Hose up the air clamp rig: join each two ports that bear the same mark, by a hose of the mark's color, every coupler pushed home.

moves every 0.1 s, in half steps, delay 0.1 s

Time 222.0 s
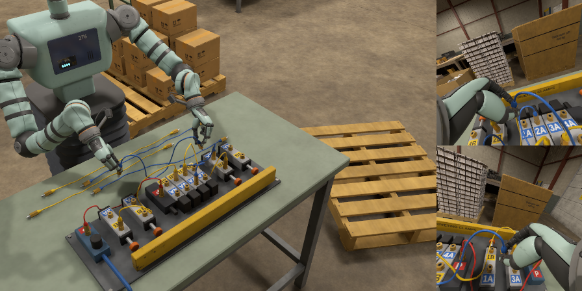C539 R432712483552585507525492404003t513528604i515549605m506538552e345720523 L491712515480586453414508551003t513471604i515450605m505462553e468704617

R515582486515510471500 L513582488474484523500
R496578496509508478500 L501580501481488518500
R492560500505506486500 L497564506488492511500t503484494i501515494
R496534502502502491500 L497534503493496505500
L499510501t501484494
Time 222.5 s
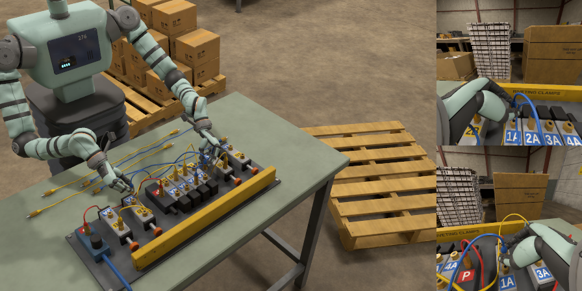C539 R437729480569571511517500401003t513528604i515549605m506538552e339725528 L495730512472572436408500540003t513471604i514450605m505462553e461712618

hold
Rt503516494
hold
hold
hold
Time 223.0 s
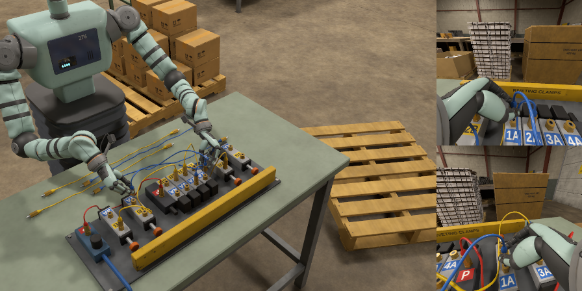C539 R437730480570571511517499401003t513528604i515549605m506538552e339725528 L495730511472571436408500539003t513471604i513450605m505462553e460712618

hold
R499498499
hold
hold
Rt504515495
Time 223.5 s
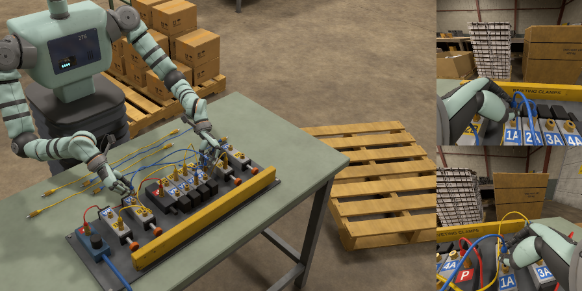C539 R437730480570571511517499401003t513528604i515549605m506538552e339725528 L495730511472571436408500539003t513471604i513450605m505462553e460712618

hold
hold
hold
hold
hold
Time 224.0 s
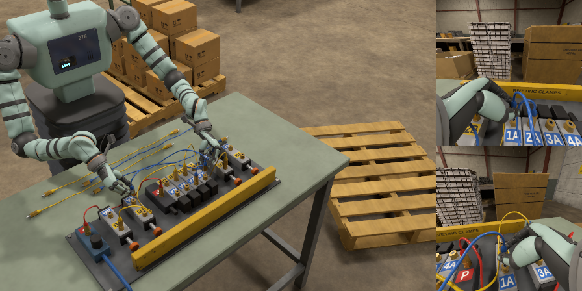C539 R437730480570571511517499401003t516528604i515549605m506538552e339725528 L495730511472571436408500539003t513471604i513450605m505462553e460712618

hold
hold
R497504500496500502500 L499502501499500499500
R496510499492500503500 L499506499496500499500
R497512500493500502500 L497508500496500499500
R499512501 L497510500
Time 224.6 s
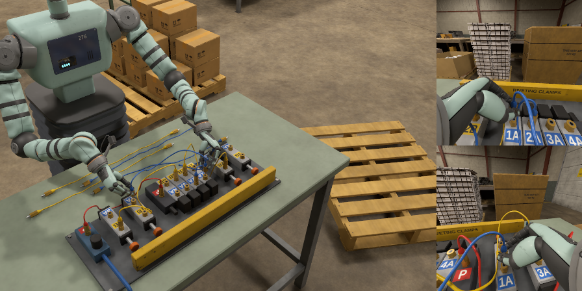C539 R436732479569572509517497401003t516528604i515549605m506538552e338726528 L495731511473570435408501539003t513471604i513450605m505462553e460713618

R499506501t500515494 L499506501
R499500501 L499500501
hold
hold
hold
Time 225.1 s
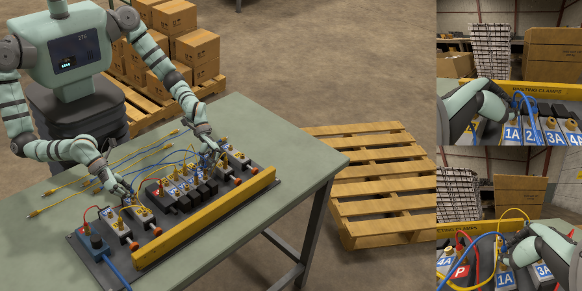C539 R436734479569572508517495402003t515528604i515549605m506538552e337726529 L495733511473570434408502539003t513471604i513450605m505462553e459713619

R499500501496494499500t501518493i502483492 L499500501500506500500t501482493i503518493
R499504501491486498500t501521492i502480491 L500504500500514500500t502479491i504521491
R500506500493484499500i501479490 L500508500500516500500t502478491
R500510497497488500500t502522491i499479490 L501510501500512500500i504522490
R499510499500504500500e500500500 L499510501500496500500
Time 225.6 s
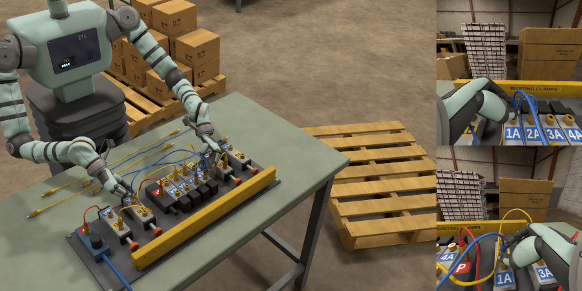C539 R436734480569572511524491403002t515528604i516549605m506538552e335725526 L495734511468570436412502547002t514471604i513450605m505462553e462711619

R499510501501522501500e516512527 L497508500500478500500
R499506504501530501500e525514535 L494506500501470501500
R499506504500528500500e518510524 L496506502501472501500
R500506503500506500500 L499506501501494499500
R501506499501484501500t499521491 L500506500501516499500
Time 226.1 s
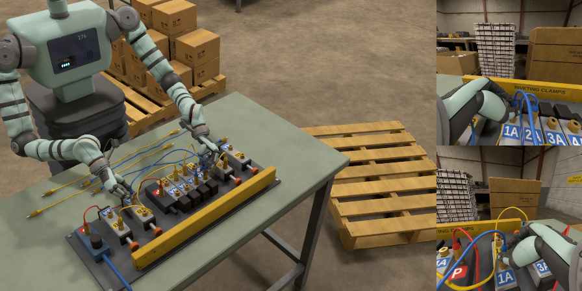C539 R436735480570572499508491401002t517529604i514549605m506538552e337727531 L494735511478570432405502532002t514471604i515450605m505462553e456716617

R501504499500484503500 L503504500500514500500
L501502501
R499502501
hold
hold
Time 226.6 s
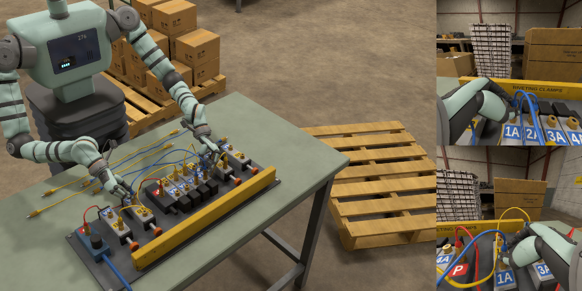C539 R436735480569572505517490402002t517529604i514549605m506538552e335725527 L495735511474570433408502539002t515471604i515450605m505462553e458714619

R499500501t499518493i503482492 L499500501
R499498501t499508498i501492498 L499498501t500482493i502517493m500501501
R499498501t501500500i501500500 Lt499493497i500506497m500501505
R497498500t500499500i500501500 L499498501t498503500i498497500m500501506
R497496500t500498500i500501500 L499496501500502500500t498505500i497495500
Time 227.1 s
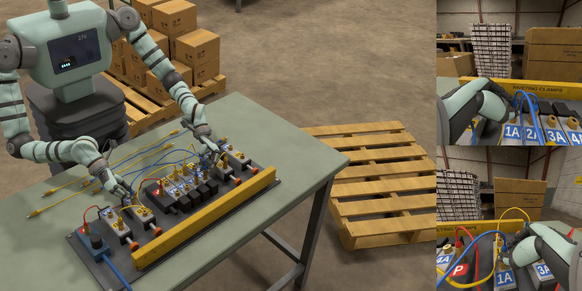C539 R436735480569572505517491402003t516528604i514550605m506538552e335726527 L495735511474570433408502539002t514471604i516450605m506463554e458714619

R499492501503500497500t500498500i500502500 L499494501499502501500t498505500i498495500
R497480503509500484500t500498500i500503500 L499482501488500508500t499505500i499496500m500500502
R496470502514498472500e480500495 L499472501477500511500t500502500i500499500
R494474500515498468500t499499500m500499502e477500496 L499474501472500513500m500500502
R494482500515498471500t498499500m500499506 L500482503475500513500t500499500m500500502
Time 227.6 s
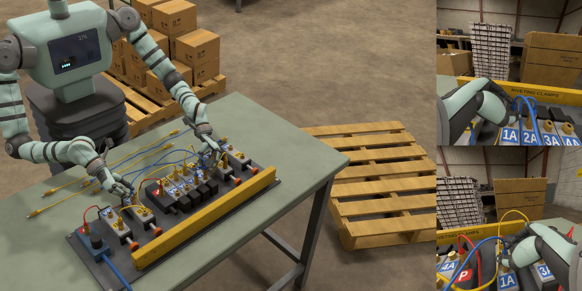C539 R436732480576564510516495401008t516525604i514553605m506538552e333726527 L495732511470562428408501539011t512477604i513444605m506463560e459715621

R497490500509500484500t497499500i499501500m500498506 L500490503485500508500
R499496501503500494500m500499506 L499496501m500500502
Rt498499500m500500504 L499498501500500500500
Rm500500504
Rm500500502
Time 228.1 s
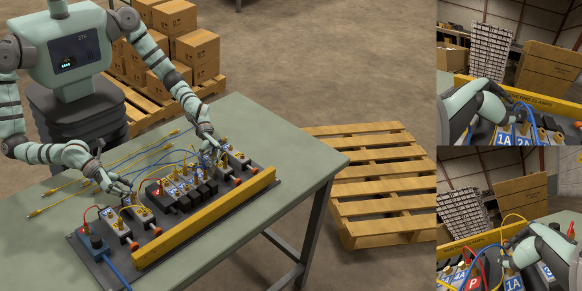C539 R436729480584552514517500401009t514524604i513555606m506536560e330726527 L495729511466551421408500539010t513477604i513445605m506463562e458716622

Rm499500502
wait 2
Rt500504500i501494500 Lt500496500i500504500
R497498500
Rt500504500i501494500 Lt500496500i500504500
Rt499504500i500494500 Lt500496500i500505500
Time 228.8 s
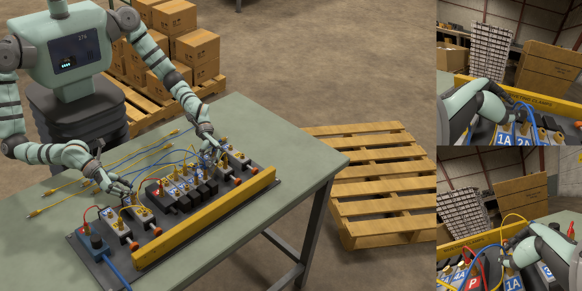C539 R436729480584552514517500401004t513527604i514550606m505536563e330726527 L495729511466551421408500539005t513474604i513448605m506463563e458716622

Rt499504500i500494500
Rt500504500i501494499 Lt500496500i501505500
Rt500504500i501493498 Lt500496500i501505500
Rt500504500i501494498 L499498501t500496500i501505500
R500496503t500505500 L499502501t500496500i501505499
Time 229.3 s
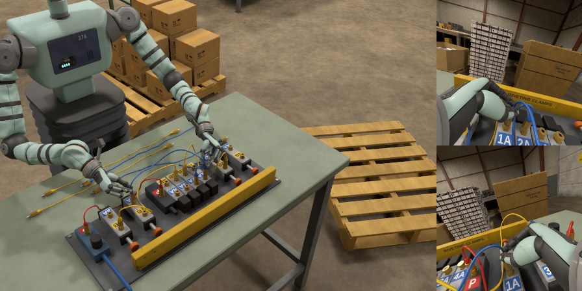C539 R436729480584552514517500401000t513531605i514544606m505536563e330726527 L495729511466551421408500539000t513469604i514454606m506463563e458716622

R503498503t500505500 L499504501t500495500i501506499
R503500503t500503500i500496499 L499504501
R501504501t501508497i502492497m500500499 L500504500t499499500
R500514500t502515494i503484494m501500497 L503506500t500492497i501508497m500500499
R499524499t502520492i504479491 L504506498t501484494i502515494m500500497
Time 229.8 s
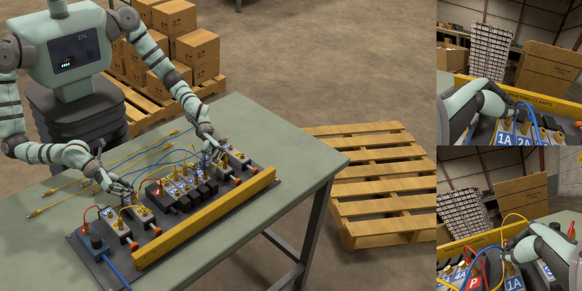C539 R436730480585551514517500401000t513533605i514545606m505536562e330726527 L495730511466551421408500539000t513468605i515456606m506463563e459715622

R497528500t500516494i503482493m500500497 L505506497t501479491i503519491
R496532499t499511497i502489496m500500497 L505506497m500500497
R500532497t498509497i501492497 Lm500500497
Rt499511497i502491497m500500498
Rt498512496i501489496 L503506497m500500497
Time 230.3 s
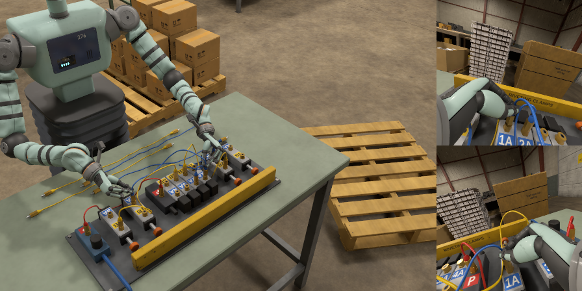C539 R436732480585550514517499401000t515533605i515542605m505536558e330727528 L495730511466551421408500539000t514467605i514458605m506463558e459715621

Rt498514495i501488495
Rt498515495i501487494m500501499 Lm500500497
Rt499515494i502485494
Rt500516494i503484493m500501498 Lm500500498
Rt500517493i503483492 Lm500499498
Rt500518493i503482492
Rt500519492i503481491m500500499
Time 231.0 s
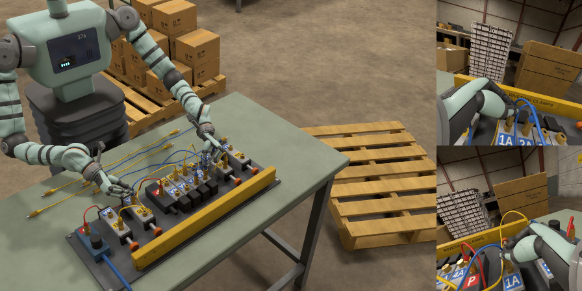C539 R436732480585550514517499401000t515534605i515543605m505538555e330727528 L496730511466551421408500539000t514467605i514458605m506462553e459715621

Rt500520491i503480490m500500499
Rm500500498
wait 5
L499506499
L496508499t502478491i504520491
L497512497i504520490
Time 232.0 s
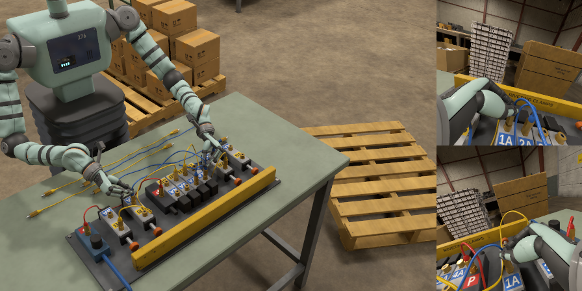C539 R436732480585550514517499401000t515534605i515543605m505538553e330727528 L495730511466551421408500539000t514467605i514458605m506462553e459715622

L499518499t501478490
L500526500
L503530500
L504532498
L503534500
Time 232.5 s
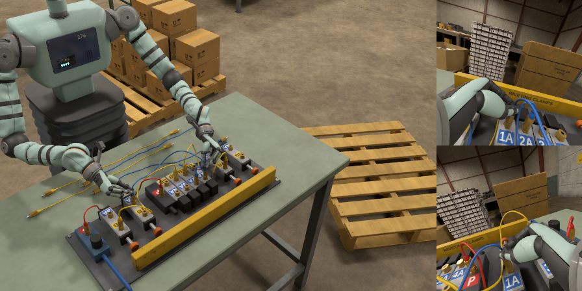C539 R436732480585550514517499401000t515534605i515543605m505538553e330727528 L495732511466550420408501539000t514467605i515458605m506462553e458715622

L503536500
Li503520490
hold
hold
R500512500502500504500t499517493i502483492m500500501 L500516500503500500500t500481492i502517492
R499502501501500501500t498504498i500497498m500499504 L499502501500500500500t499494497i500504498m500501504
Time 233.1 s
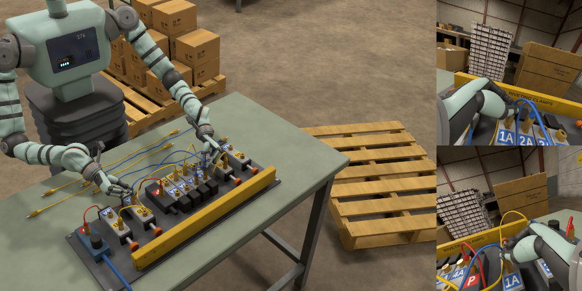C539 R436732480586550514517498401000t515534605i515543605m505538553e330727528 L495732511467549420408501539000t515467605i515458605m506462553e459715622

R497498500500500500500t497489499i498513500m500501506 L500498500t498510499i498487500m500502507
R494496500499500501500t498484500i498518500m500499508 L500496506t499515500i498481500m500500506
R484488499497498506500t498482500i498520500 L502486518505502497500t498517500i497478500m500500505e515492516
R473476497494498513500t499489500i497521500m500500502 L510472531511502491500t499511500i497479500m500500504
R454460488487496521500t500496500i498517500m500500501 L523448550516504485500t500504500i498483499
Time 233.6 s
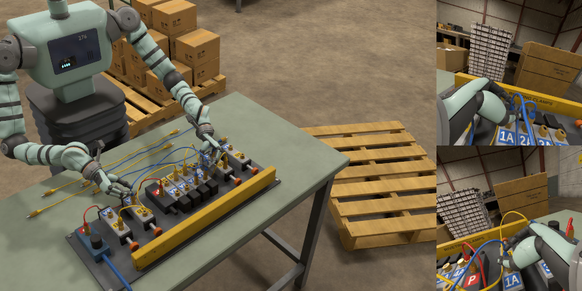C539 R435731480584552514518498402010t513521605i514551604m505537561e328727528 L495731513466551421408501540011t513479605i514447605m506463560e459716625

R443448495484492526500i499503500m500500501e461472454 L537426576520506480500i498486499
R438440501482490532500i500496501 L532434590527512476500i500501500
R438442503478488537500 L529446596527516470500i501506501
R456464519471488533500 L522470592525522466500i501508501
R478490537467486527500 L512490586523528462500
